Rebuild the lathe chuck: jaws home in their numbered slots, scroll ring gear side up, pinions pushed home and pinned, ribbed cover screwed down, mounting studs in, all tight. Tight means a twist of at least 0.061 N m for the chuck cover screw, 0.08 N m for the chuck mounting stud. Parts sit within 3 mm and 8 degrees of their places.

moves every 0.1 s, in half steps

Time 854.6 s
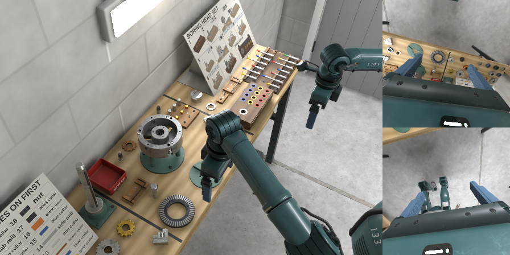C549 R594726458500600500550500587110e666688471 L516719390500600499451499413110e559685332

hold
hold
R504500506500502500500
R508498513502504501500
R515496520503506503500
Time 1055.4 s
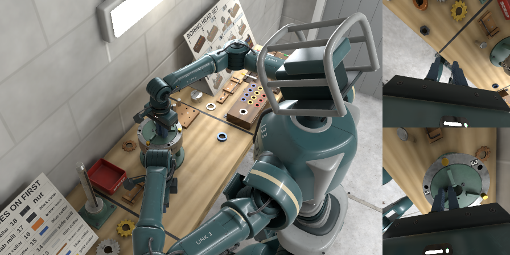C549 R473768472500600501422499562015e535714514 L479759396500600500499500600030e482698322

hold
hold
R500502500500492500500
R500500500500450500500
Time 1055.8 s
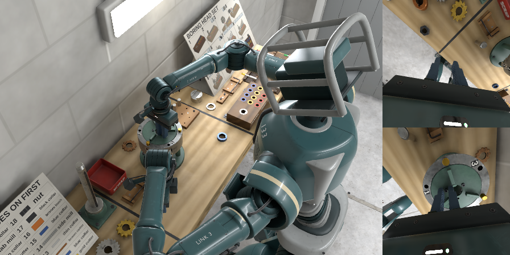C549 R473768472500600501417499556012e535713514 L479759396500600500499500600030e482698322

R500500500500406500500
R500500500500386500500
R500500500501382498500
R500500500503382499500
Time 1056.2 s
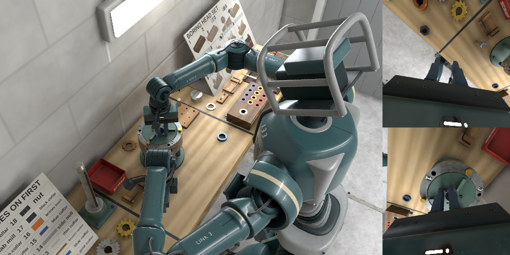C549 R473768472500600501403500475012e535713514 L479759396500600500499500600030e482698322

R500500500502382501500
R500500500500382500500
R500500500500382500500
R500500500500382500500
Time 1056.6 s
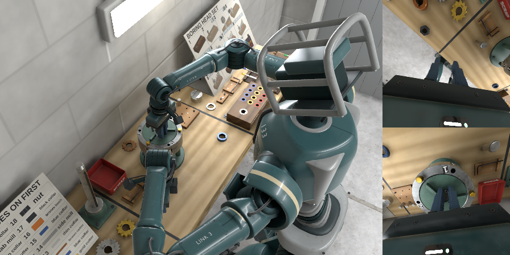C549 R473769472500600501459501409012e535712514 L479759396500600500499500600030e482698322

R500500500500382500500
R500500500502382501500
R500500500502382501500
R500500500501382498500
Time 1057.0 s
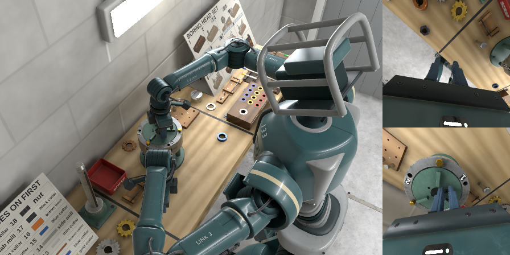C549 R473769472499600501546501411012e535712514 L479759396500600500499500600030e482698322

R500500500501382498500
R500500500500382500500
R500500500500380500500
R500500500501382498500
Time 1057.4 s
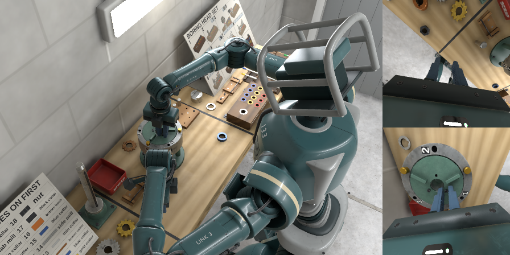C549 R473768472500600501598501481012e535711514 L479759396500600500499500600030e482698322

R500500500501380498500
R500500500500382500500
R500500500500384500500
R500500500502382501500
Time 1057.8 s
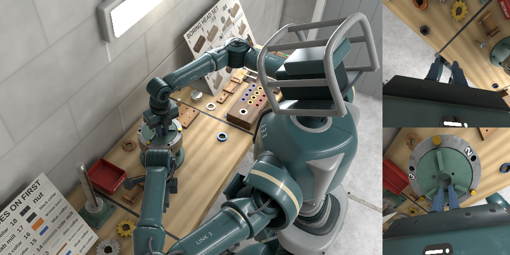C549 R473769472500600501577499564012e535711514 L479759396500600500499500600030e482698322

R500500500502380501500
R500500500501380498500
R500500500501384498500
R500500500500382500500
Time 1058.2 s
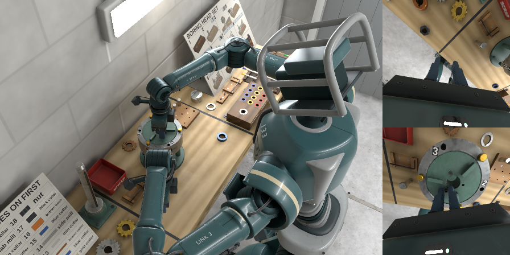C549 R473769472500600501497499600012e535711514 L479759396500600500499500600030e482698322

R500500500500390500488
R500500500500432500500
R500500500502476501500
hold
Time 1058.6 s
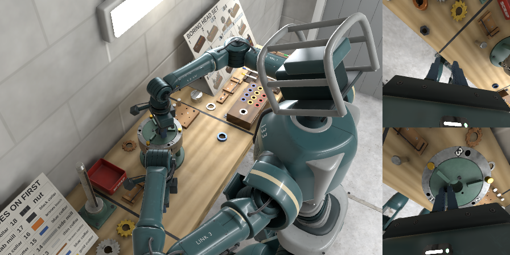C549 R473769472499600501457499590007e535711514 L479759396500600500499500600030e482698322

R500500500500508500500
R500500500500550500500
R500500500500594500500
R500500500498614499500
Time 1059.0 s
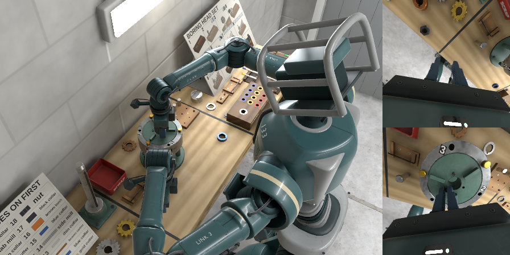C549 R473769472500600502504498600007e535711514 L479759396500600500499500600030e482698322

R500500500497618501500
R500500500499618502500
R500500500500618500500
R500500500498616499500
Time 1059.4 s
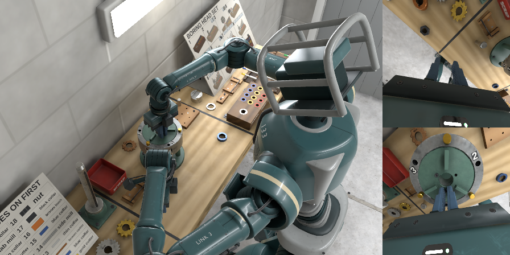C549 R473769472500600501580499560007e535711514 L479759396500600500499500600030e482698322

R500500500499618502500
R500498500499618502500
R500498500499618502500
R500498500500618500500
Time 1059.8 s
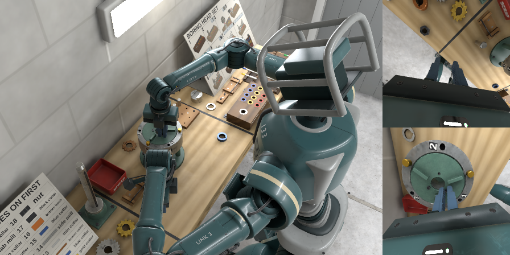C549 R473769472500600501597501474007e535712514 L479759396500600500499500600030e482698322

R500498500500618500500
R500498500499618502500
R500498500499618502500
R502498501499618502500
